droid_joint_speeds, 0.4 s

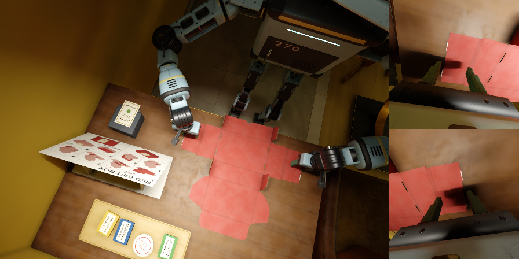R joints 71 51 -67 92 73 -81 32, 487 -306 42, -1 11 -99, 8 -99 -11, 60. L joints 90 46 -96 103 -104 69 -116, 452 203 43, 2 -11 -99, 7 -99 12, 60. Torso joints 475. Base. Camera 753 -184 1074, -27 -10 -96, -35 94 0

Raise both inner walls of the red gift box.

[0.00, 0.01, -0.04, -0.04, 0.03, 0.05, -0.04, 0.46, -0.03, 0.02, -0.01, -0.01, -0.02, -0.05, -0.03, 0.46, 0.000, 0.000, 0.000, 0.000]
